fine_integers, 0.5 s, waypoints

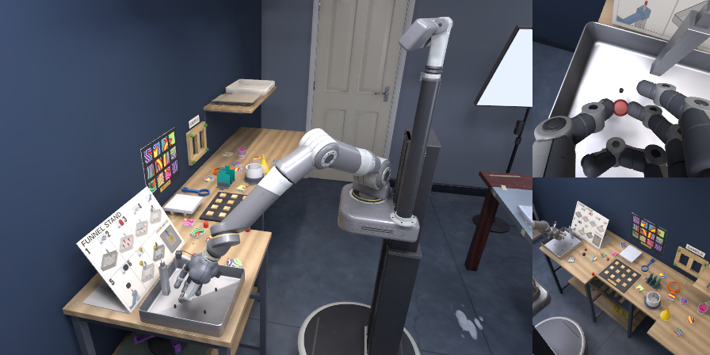R 640 495 70, 51 14 -85, 26 -96 0, 14, tips 0 -21 175, 30 29 178, 0 17 176, -30 -25 119. Base. Camera 150 1334 951, 22 -88 -43, -97 -25 1
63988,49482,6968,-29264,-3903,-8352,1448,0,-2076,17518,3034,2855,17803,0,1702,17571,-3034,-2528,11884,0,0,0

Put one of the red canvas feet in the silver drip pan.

65950,49888,5897,-29118,-3738,-7871,0,0,-1040,17123,3034,2887,17858,0,407,17068,-3034,-2530,11962,1,0,0
